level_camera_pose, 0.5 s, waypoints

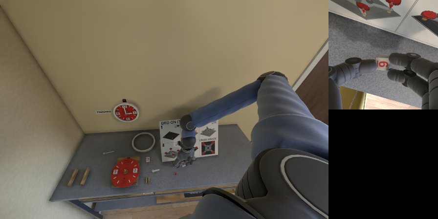R 125 792 389, 0 100 0, 93 0 37, 18, tips 0 -22 159, 15 18 160, -15 18 160. Base. Camera 838, 0 63 77, 100 0 0
R531698347500600500593500537018t500500500i500500500m500500500 B500500500

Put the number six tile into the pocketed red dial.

R497689347498600503570499572002t500508496i500493497m500493497 B500500499
